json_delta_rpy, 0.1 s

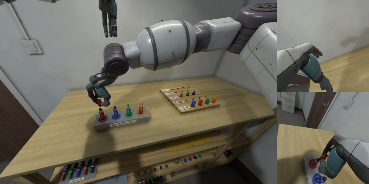R 666 -18 970, -1 0 -100, 81 58 -1, 7, tips 25 37 133, 27 73 135, 9 56 78. L 819 -144 1276, 0 0 -100, -100 0 0, 119, tips 22 14 152, 30 -130 154, 6 -130 154. Base. Camera 257 -37 1261, 78 -35 -52, -41 -91 0

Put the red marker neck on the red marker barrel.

{"right": {"position": {"x": -2.0, "y": 2.0, "z": -3.4}, "grip": 0.00}}
